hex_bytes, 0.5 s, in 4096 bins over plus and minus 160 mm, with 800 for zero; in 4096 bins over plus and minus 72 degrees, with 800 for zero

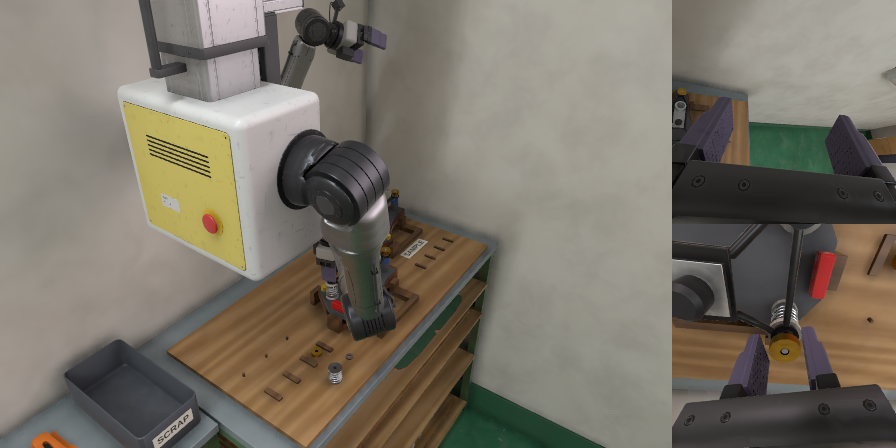R -21 819 1129, 0 100 0, -35 0 -94, 36. L 85 281 1381, 84 39 39, 54 -49 -68, 94. Base. Camera 972, -1 51 86, 100 1 0

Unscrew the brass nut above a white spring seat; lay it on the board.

8008008008007FF7F8D4D800800800800800800000800800800
